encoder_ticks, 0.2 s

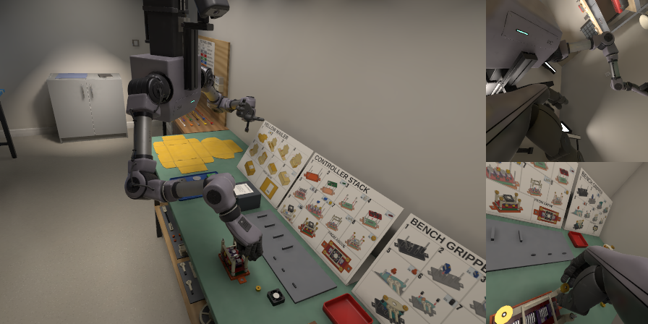R joints 12 32 99 27 -74 9, 537 -457 87, -1 -1 -100, 100 -9 -1, 18, tips 15 30 124, 22 64 125, 5 63 125, -11 40 66, -27 37 59. L joints -11 53 138 158 -36 -166, 358 107 349, 74 -64 18, 66 65 -39, 96, tips 15 12 123, 26 -105 124, 5 -106 125, -16 -106 122, -40 -102 103. Torso joints 471. Base. Camera 694 -1106 727, -26 86 -44, 95 32 7
2189,2414,3171,2352,1208,2155,18,15,30,124,22,64,125,5,63,125,-11,40,66,-27,37,59,1923,2648,3622,3848,1633,156,96,15,12,123,26,-105,124,5,-106,125,-16,-106,122,-40,-102,103,471,0,0,2048

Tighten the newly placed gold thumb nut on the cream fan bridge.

2215,2493,3117,2628,1224,1838,17,15,32,124,22,64,125,5,63,125,-11,40,67,-27,37,59,1922,2648,3622,3849,1633,156,96,15,12,123,26,-105,124,5,-106,125,-16,-106,122,-40,-102,103,471,0,0,2048
